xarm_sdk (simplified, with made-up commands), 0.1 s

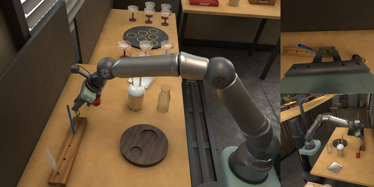R 772 -65 994, 60 4 -80, 7 -100 0, 30. Base. Camera 504 571 1653, 2 -74 -67, -100 -7 4
arm.set_servo_cartesian([772.1, -65.1, 994.1, -179.9, -36.7, 4.1])
arm.set_gripper_position(235)
base.move(0.0, 0.0, 0.0)

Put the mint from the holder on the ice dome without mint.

arm.set_servo_cartesian([759.0, -69.4, 1024.0, -179.9, -36.7, 1.6])
arm.set_gripper_position(225)
base.move(0.0, -0.2, 0.0)
